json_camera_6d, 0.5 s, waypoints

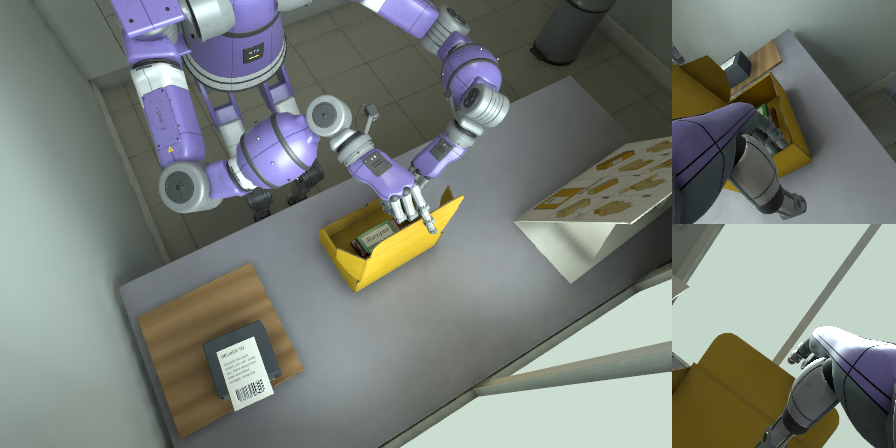R 128 -12 747, 36 74 56, 55 32 -77, 72, tips 15 -12 123, 15 105 124, 7 44 74, -10 41 66. L 200 -108 986, 0 40 92, 80 -55 24, 62, tips 15 -8 124, 21 -85 125, 4 -85 125, -13 -86 122. Base. Camera 935, 3 -42 -91
{"right": {"position": [0.128, -0.012, 0.747], "rotation": [0.753, -0.589, 0.294, 0.549, 0.317, -0.773], "gripper": 0.072, "thumb": [0.015, -0.012, 0.123], "index": [0.015, 0.105, 0.124], "middle": [0.007, 0.044, 0.074], "ring": [-0.010, 0.041, 0.066]}, "left": {"position": [0.200, -0.108, 0.986], "rotation": [-0.602, -0.731, 0.319, 0.798, -0.552, 0.241], "gripper": 0.062, "thumb": [0.015, -0.008, 0.124], "index": [0.021, -0.085, 0.125], "middle": [0.004, -0.085, 0.125], "ring": [-0.013, -0.086, 0.122]}, "base": [0.000, 0.000, 0.000]}

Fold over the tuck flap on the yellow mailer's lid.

{"right": {"position": [0.120, -0.012, 0.778], "rotation": [0.753, -0.587, 0.297, 0.555, 0.325, -0.766], "gripper": 0.072, "thumb": [0.015, -0.013, 0.124], "index": [0.015, 0.105, 0.124], "middle": [0.007, 0.044, 0.073], "ring": [-0.010, 0.041, 0.066]}, "left": {"position": [0.200, -0.104, 0.998], "rotation": [-0.605, -0.732, 0.315, 0.796, -0.569, 0.206], "gripper": 0.067, "thumb": [0.015, -0.008, 0.124], "index": [0.021, -0.091, 0.125], "middle": [0.003, -0.089, 0.126], "ring": [-0.012, -0.085, 0.121]}, "base": [0.000, 0.000, 0.000]}
